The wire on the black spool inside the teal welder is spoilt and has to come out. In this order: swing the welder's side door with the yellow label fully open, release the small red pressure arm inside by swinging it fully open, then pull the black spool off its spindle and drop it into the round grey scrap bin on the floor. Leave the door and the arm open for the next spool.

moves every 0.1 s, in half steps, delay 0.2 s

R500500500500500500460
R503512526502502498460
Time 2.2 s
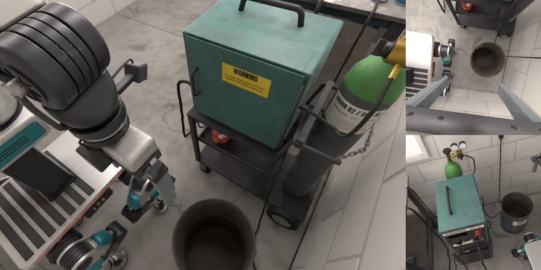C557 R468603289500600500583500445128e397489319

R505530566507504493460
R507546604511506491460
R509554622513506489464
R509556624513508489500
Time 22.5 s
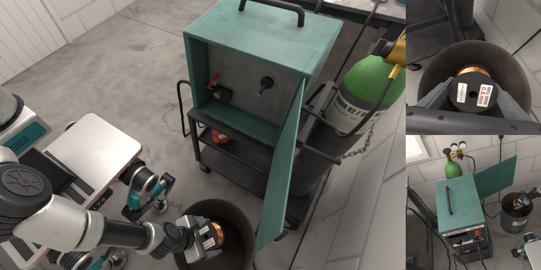C557 R498725283543588518537501407100e418587273

hold
hold
hold
R500500500
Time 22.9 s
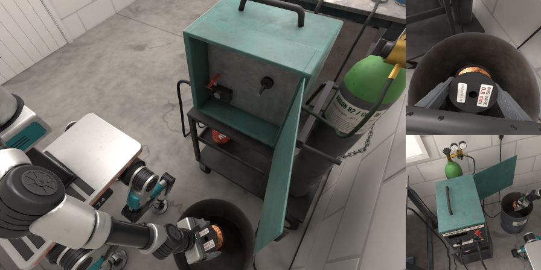C557 R498730282544588517536500407100e418595276

hold
R500498500
hold
hold
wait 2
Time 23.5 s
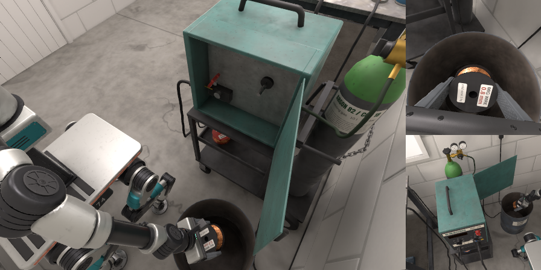C557 R498731282544588517536500407100e418596276

R500494500500500500528
hold
hold
hold
R488478505
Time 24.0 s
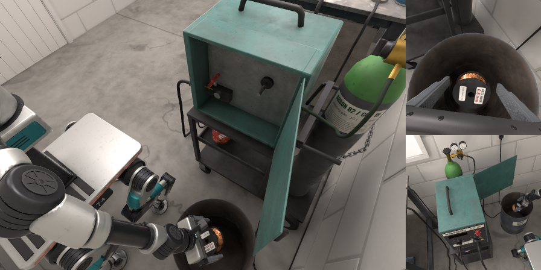C557 R499730282544588517536500407128e418595276

R471434511
R455392515
R446374518
R442370520
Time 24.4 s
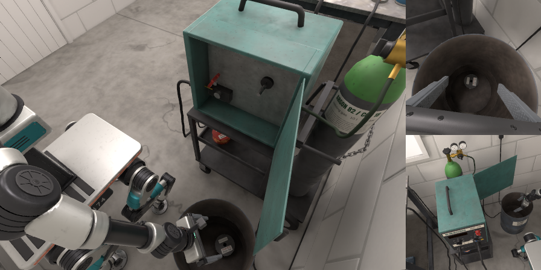C557 R497727283544588517536500407128e417590274

R442370520
R452394517
R469436511
hold
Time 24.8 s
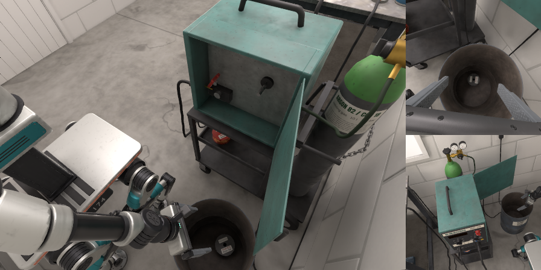C557 R488705286544588516536499407128e413565266

hold
hold
hold
hold
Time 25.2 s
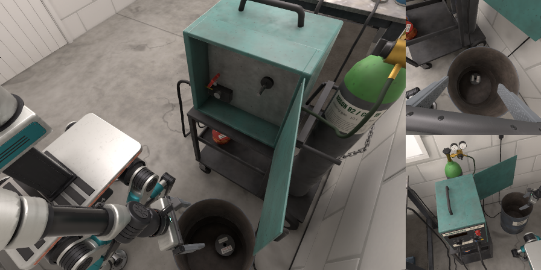C557 R484697287544588517536500407128e411557265

hold
hold
hold
hold
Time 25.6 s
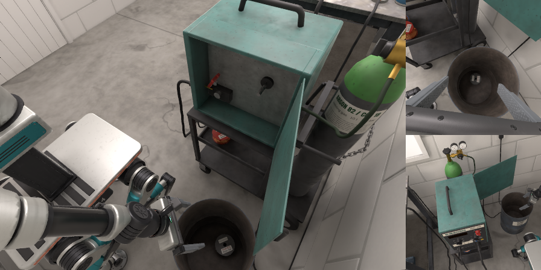C557 R484697287544588517536500407128e411557265

hold
hold
hold
hold
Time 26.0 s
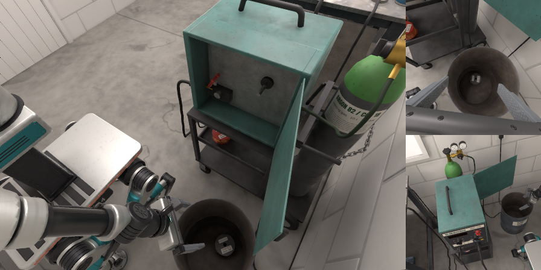C557 R484697287544588517536500407128e411557265

done
